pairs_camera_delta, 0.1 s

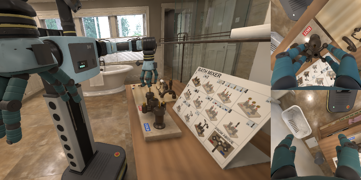R -179 41 242, 7 93 36, 29 -36 89, 112, tips 19 -66 131, 19 66 131, -19 66 131, -19 -66 131. L 85 -42 723, 7 93 36, 61 -33 72, 52, tips 18 35 131, 19 -34 131, -19 -34 131, -19 35 131. Base. Camera 416, -7 -93 -36

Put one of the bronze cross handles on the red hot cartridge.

R: position x=+0 y=-1 z=+1 | L: position x=-1 y=+4 z=-6 rotation rx=-0.5 ry=+0.0 rz=-0.1 grip=-15 thumb thumb_x=+0 thumb_y=-7 thumb_z=-1 index index_x=+0 index_y=+13 index_z=-2 middle middle_x=+0 middle_y=+12 middle_z=-2 ring ring_x=+0 ring_y=-13 ring_z=-2 | base forward=+0 left=+0 turn_left=+0.0
